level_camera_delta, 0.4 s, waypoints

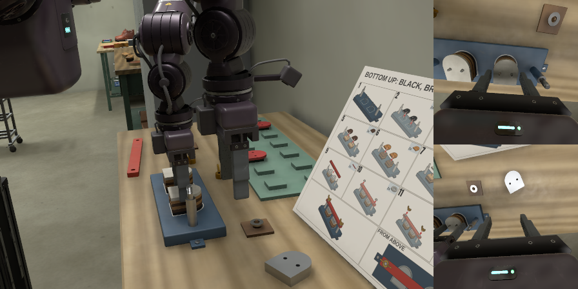R 8 249 586, 0 100 0, 22 0 -97, 64. L -89 333 764, 0 100 0, 22 0 -97, 62. Base. Camera 398, -2 31 95, 100 7 0

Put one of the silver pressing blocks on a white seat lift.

R502500499500500500500 L500497500500500500501 B500500500
